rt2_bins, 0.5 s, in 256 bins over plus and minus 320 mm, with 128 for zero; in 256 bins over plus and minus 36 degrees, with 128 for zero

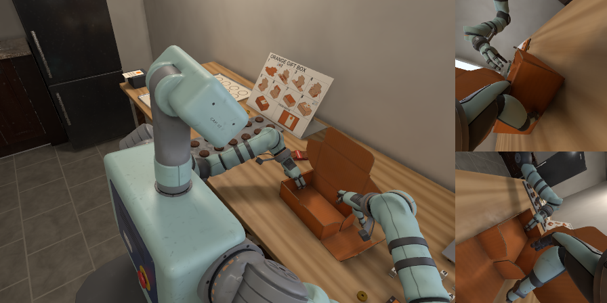R 508 -117 107, 36 7 -93, 10 99 11, 81, tips 12 -11 103, 17 86 105, 3 89 105. L 535 107 20, 32 -20 -93, 11 98 -17, 3, tips 11 -34 101, 17 -49 103, 4 -50 104. Base. Camera -104 -369 757, 45 66 -61, 82 -57 0

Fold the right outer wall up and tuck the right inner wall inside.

0 126 118 132 166 183 140 0 128 128 128 128 128 128 128 128 128 128 128 128 128 128 128 253 128 128 128 128 128 128 128 128 128 128 128 128
